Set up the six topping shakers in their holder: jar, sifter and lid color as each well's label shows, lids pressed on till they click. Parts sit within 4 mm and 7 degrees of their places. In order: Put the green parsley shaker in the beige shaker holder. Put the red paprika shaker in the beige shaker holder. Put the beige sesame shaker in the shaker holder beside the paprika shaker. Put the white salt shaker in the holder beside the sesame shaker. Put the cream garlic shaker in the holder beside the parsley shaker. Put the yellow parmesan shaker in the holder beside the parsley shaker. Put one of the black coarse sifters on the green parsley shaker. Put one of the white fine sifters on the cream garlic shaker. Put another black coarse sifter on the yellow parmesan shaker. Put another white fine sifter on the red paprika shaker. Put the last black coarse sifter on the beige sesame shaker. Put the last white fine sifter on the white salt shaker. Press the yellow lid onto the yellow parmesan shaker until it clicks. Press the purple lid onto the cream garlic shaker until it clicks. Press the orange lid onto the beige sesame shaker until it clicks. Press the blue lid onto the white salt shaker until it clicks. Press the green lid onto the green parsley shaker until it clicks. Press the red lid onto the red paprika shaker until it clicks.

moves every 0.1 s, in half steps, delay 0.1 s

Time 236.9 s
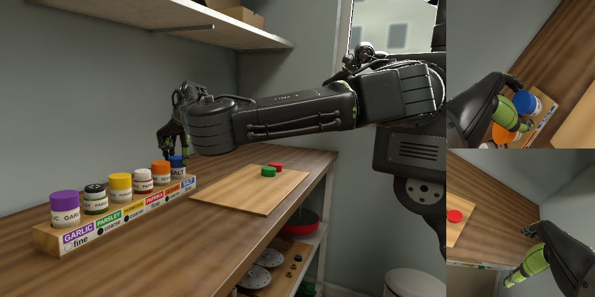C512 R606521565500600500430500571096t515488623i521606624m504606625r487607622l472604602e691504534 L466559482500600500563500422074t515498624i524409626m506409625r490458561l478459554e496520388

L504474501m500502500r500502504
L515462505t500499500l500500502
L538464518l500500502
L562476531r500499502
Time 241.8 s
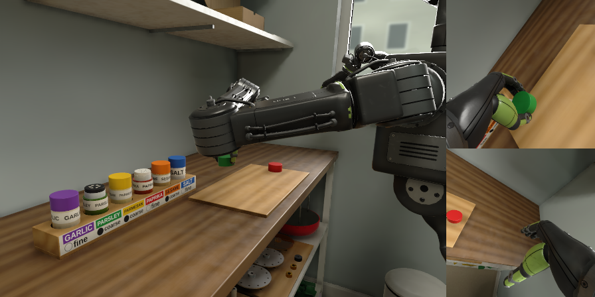C512 R606521565500600500430500571096t515488623i521606624m504606625r487607622l472604602e691504534 L499558483504600494563493422041t515483624i524427625m505427625r490459557l478459552e497522391

L424478429497500497500
L426480428497500497500e499476430
L426480428t503458485m500521492r499499499
L424478429497500499500
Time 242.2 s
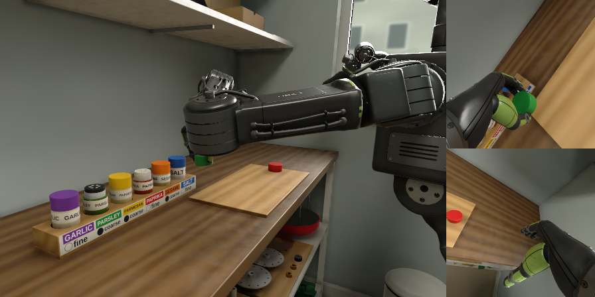C512 R606521565500600500430500571096t515488623i521606624m504606625r487607622l472604602e691504534 L484555469506599492562490423041t515483624i524427625m505427625r490458557l478458551e496519380

L424478429495500498500
L424480429
L426480428497500499500
L428480428497500499500
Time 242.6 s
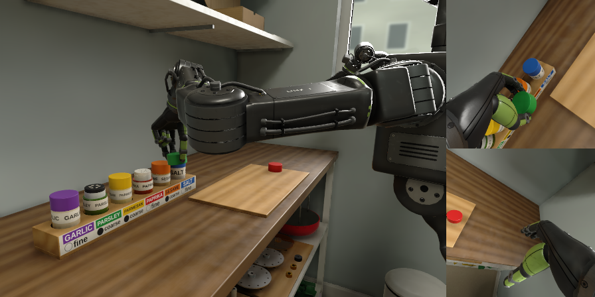C512 R606521565500600500430500571096t515488623i521606624m504606625r487607622l472604602e691504534 L465550452508599489562487423041t515483624i524427625m506427625r490458556l478458551e498514366

L427478430497500499500
L424478429497500497500
L427478430
L429482430497500499500e499482496
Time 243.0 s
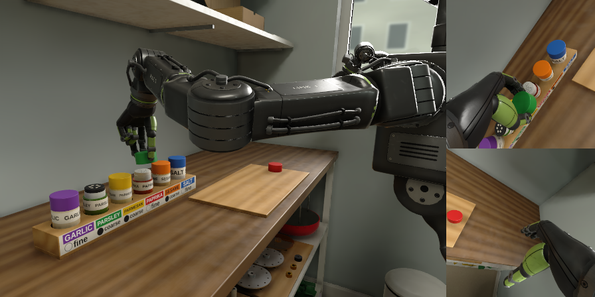C512 R606521564500600500430500571096t515488623i521606624m504606625r487607622l472604602e691504534 L451546438510599488562484423041t515483624i524427625m506427625r490458556l478458551e499513363

L429486430496500499500
L430492433496500499500
L440510443
L452524453497500499500
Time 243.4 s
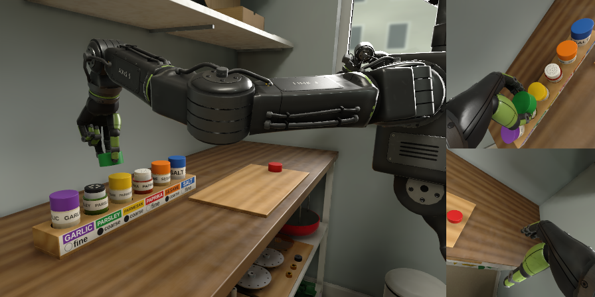C512 R606521564500600500430500571096t515488623i521606624m504606625r487607622l472604602e691504534 L435544423512598486562481423041t515483624i524427625m506427625r490458556l478458551e499510363

L470530470
L487528488
L498516494
hold
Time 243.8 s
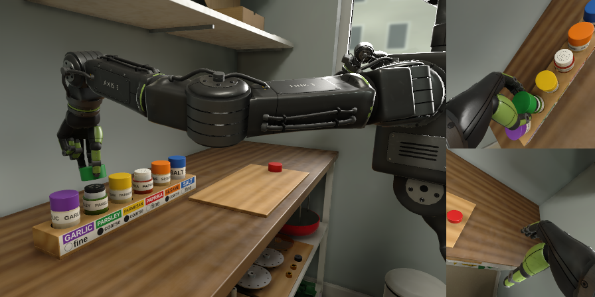C512 R606521564500600500430500571096t515488623i521606624m504606625r487607622l472604602e691504534 L429551418513598485561480424041t515483624i524427625m506427625r490458556l478458551e498511365

hold
L502498499
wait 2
L503498501
L505498502
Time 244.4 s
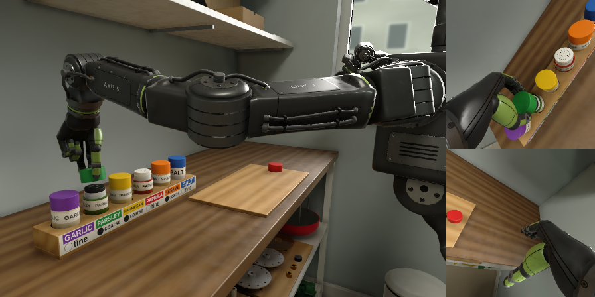C512 R606521564500600500430500571096t515488623i521606624m504606625r487607622l472604602e691504534 L429551417512598485561480424041t515483624i524427625m506427625r490458556l478458551e499512365

hold
hold
hold
L500506500
L498514501
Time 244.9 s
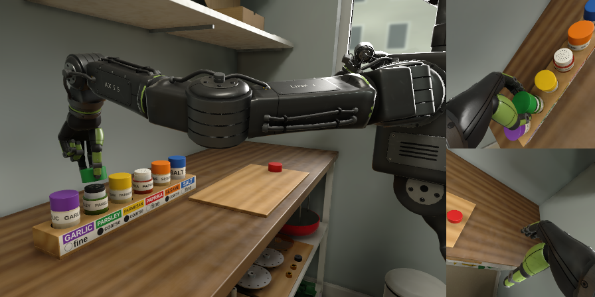C512 R606521564500600500430500571096t515488623i521606624m504606625r487607622l472604602e691504534 L429551418512598485562480424041t515483624i524427625m506427625r490458556l478458551e499512365

L498520501
L502520499
L506512498
L506504494501500502500
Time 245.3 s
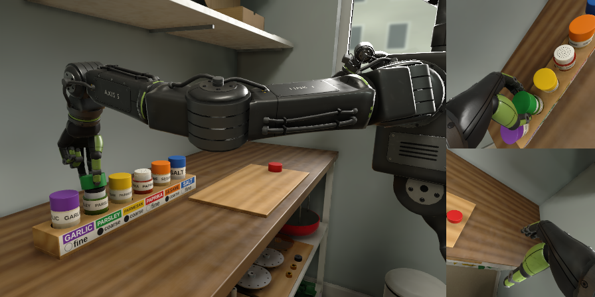C512 R606521564500600500430500571096t515488623i521606624m504606625r487607622l472604602e691504534 L429556418512598484561480424042t515484624i525427625m506427625r490458556l478458551e499514365

L506504492506500504500
L504506494512500509500
L504506494518500515500
L506502494524500519500
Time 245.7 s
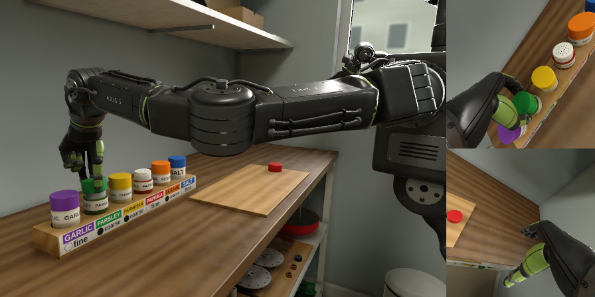C512 R606521564500600500430500571096t515488623i521606624m504606625r487607622l472604602e691504534 L429558417509599489562486423043t514484624i525426625m506427625r490458556l478458551e500514360

L507498495517500513500
L504496499
hold
hold
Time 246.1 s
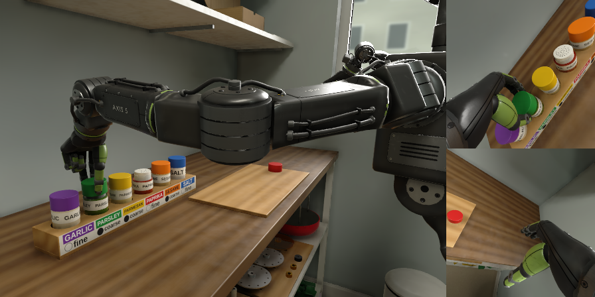C512 R606520564500600500430500571096t515488623i521606624m504606625r487607622l472604602e691504534 L430558417500600500563500422043t514485624i525426625m506427625r490458556l478458551e504515352

L502510499
L503522497
L503526497
L501530497
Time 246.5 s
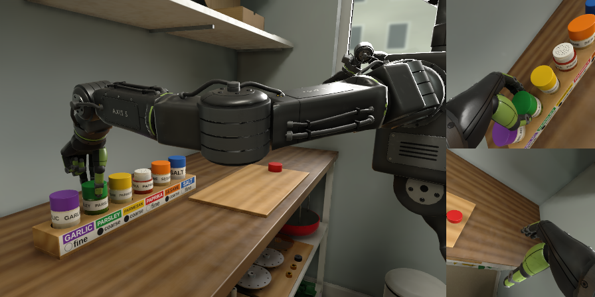C512 R606521564500600500430500571096t515488623i521606624m504606625r487607622l472604602e691504534 L430560417500600501563501422043t514485624i525426625m506427625r490458556l478458551e504515352

L501530497497500499500
L501526497
L501514497
L501500497
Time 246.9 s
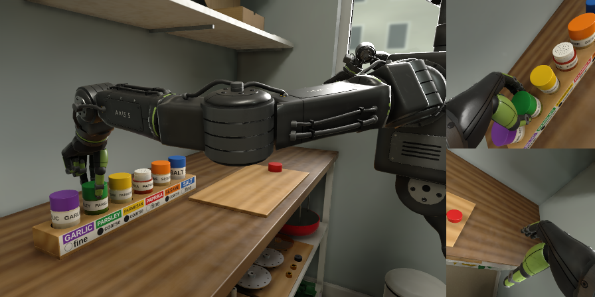C512 R607521564500600500430500571096t515488623i521606624m504606625r487607622l472604602e691504534 L430561417498600501563502422043t514485624i525426625m505427625r490458556l478458551e504516352

L501488497
L501478497
L504478499
L504486499
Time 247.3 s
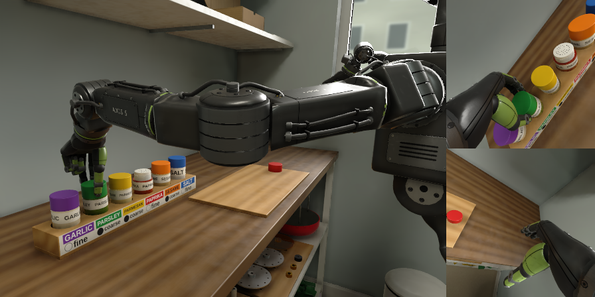C512 R606521564500600500430500571096t515488623i521606624m504606625r487607622l472604602e691504534 L429558417500600500563500422043t514485624i525426625m505426625r490458556l478458551e504515352

hold
hold
L502508499t504466491i498516496m500516495
L502516499t501488499i499506499m500506499
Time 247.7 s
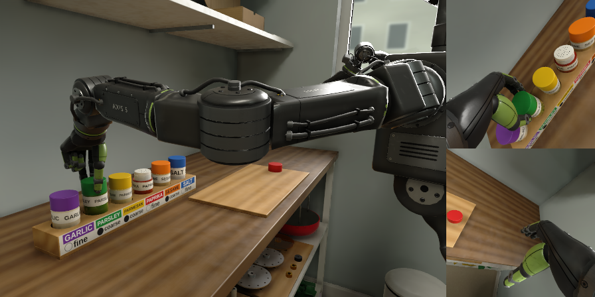C512 R606521564500600500430500571096t515488623i521606624m504606625r487607622l472604602e691504534 L429558417499600500563500422044t514485624i525426625m506426625r490458556l478458551e504515352

L504510499t500501500i500499500m500499500
Lt499503500i500497500m500497500
Lt500504499i500495500m500495500
L502496499t500513499i500483500m500483500r500500503l500501504
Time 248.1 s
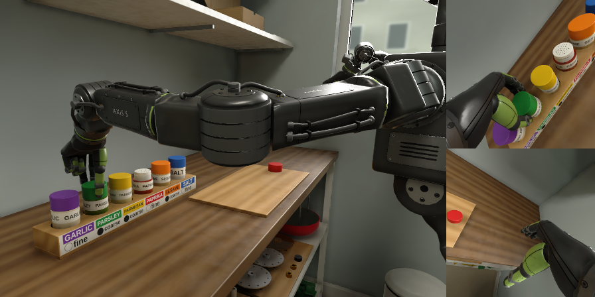C512 R606521564500600500430500571096t515488623i521606624m504606625r487607622l472604602e691504534 L430560417499600500563500422048t514488625i525424625m506425625r490458556l478458551e504515352

L500492500t501510500i499485500m500487500r500501504l500501503
L502484499t501505500i499492499r500500505l501502505
L505468502i499500500r500500504l500500503
L511452507t500498500m501500500r500500503l500499503
